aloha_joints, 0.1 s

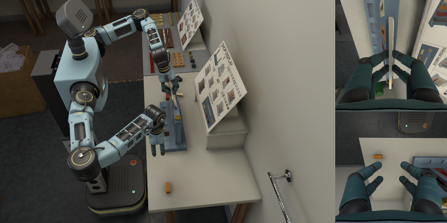R joints 65 87 -67 131 88 -90 -47, 353 -321 240, -1 0 -100, -1 100 0, 38, tips 19 -27 131, 19 27 131, -19 27 131, -19 -27 131. L joints 103 23 -98 106 88 -77 -96, 451 1 285, 22 -9 -97, 97 2 22, 0, tips 18 7 131, 19 -8 131, -19 -8 130, -19 7 131. Torso joints 784. Base. Camera 369 -977 1180, 4 68 -73, 99 -10 -4
[1.798, 0.406, -1.715, 1.855, 1.540, -1.338, -1.674, 0.00, 0.018, 0.007, 0.131, 0.019, -0.008, 0.131, -0.019, -0.008, 0.130, -0.019, 0.007, 0.131, 1.135, 1.520, -1.166, 2.283, 1.537, -1.567, -0.817, 0.34, 0.019, -0.027, 0.131, 0.019, 0.027, 0.131, -0.019, 0.027, 0.131, -0.019, -0.027, 0.131, 0.784, 0.000, 0.000, 0.000]

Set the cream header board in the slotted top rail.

[1.785, 0.400, -1.710, 1.835, 1.571, -1.349, -1.702, 0.00, 0.018, -0.013, 0.119, 0.019, 0.023, 0.111, -0.019, 0.020, 0.111, -0.019, -0.022, 0.112, 1.135, 1.519, -1.166, 2.283, 1.537, -1.567, -0.818, 0.34, 0.019, -0.027, 0.131, 0.019, 0.028, 0.131, -0.019, 0.027, 0.131, -0.019, -0.026, 0.131, 0.784, 0.000, 0.000, 0.000]
